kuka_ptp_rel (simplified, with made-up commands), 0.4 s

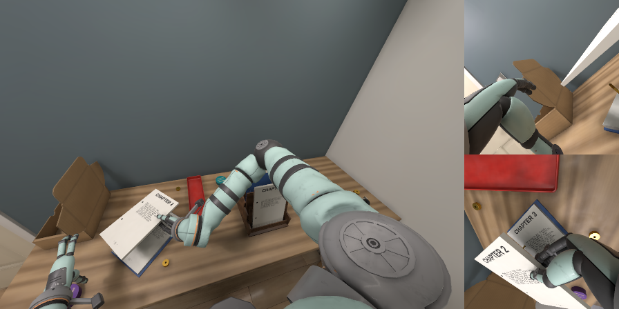R joints 77 44 -104 118 20 -68 -53, 475 -42 128, 90 43 -1, -5 7 -100, 2, tips 12 32 104, 20 45 105, 5 47 105. L joints 6 27 -25 113 -15 -43 64, 502 187 100, 64 -6 -77, -76 7 -64, 81, tips 13 26 95, 18 -104 95, 3 -104 96. Torso joints 284. Base. Camera 109 -51 645, 62 -49 -61, -59 -81 5

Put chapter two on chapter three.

R: PTP_REL {A1 -3.42, A2 -3.04, A3 -0.58, A4 -4.33, A5 -2.79, A6 0.13, A7 0.74}
R: GRIP(0.0)
L: PTP_REL {A1 -0.01, A2 0.06, A3 0.04, A4 -0.04, A5 0.02, A6 0.09, A7 0.03}
